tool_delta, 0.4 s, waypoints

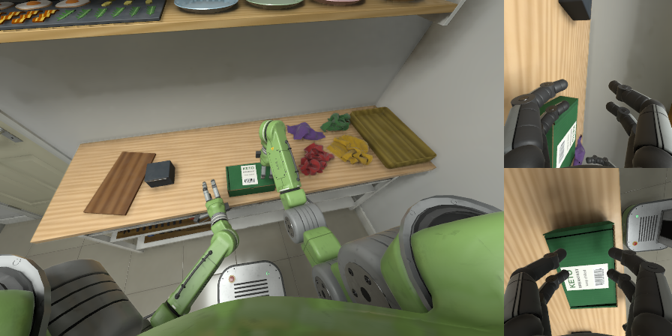R 66 660 446, -2 100 6, 2 6 -100, 60, tips 18 -38 147, 18 38 147, -18 38 147, -18 -38 147. L -178 659 339, -36 24 90, -9 -97 22, 59, tips 18 37 147, 18 -37 147, -18 -37 147, -18 37 147. Base. Camera 1660, 0 83 56, 100 0 0

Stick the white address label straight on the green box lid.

R584486484507500518501t500500500i500500500m500500500r500500500 L514514512502503499501t500500500i500499500m500499500r500501500 B500500500
